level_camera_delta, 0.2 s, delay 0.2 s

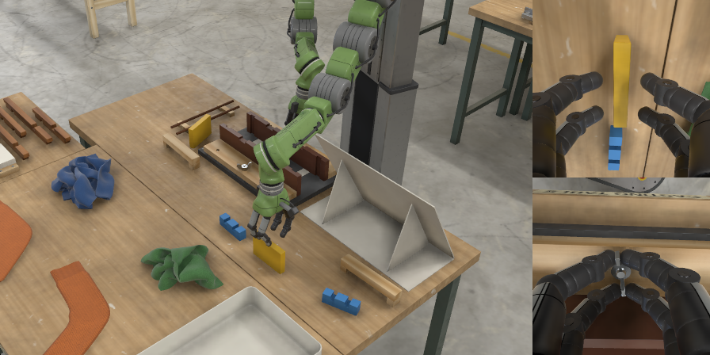R 114 1211 1842, -11 99 -10, 70 1 -72, 2, tips 18 -11 148, 18 7 147, -18 10 148, -18 -7 148. L 20 1164 1307, 0 100 0, -74 0 -67, 33, tips 19 25 146, 18 -25 147, -18 -25 146, -18 25 147. Base. Camera 1273, 0 60 80, 100 -1 0

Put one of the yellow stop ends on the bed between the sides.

R500500500494556494498t500530482i500467475m500460473r500535475 L500500500t500500500i500500500m500500500r500499500 B500500500
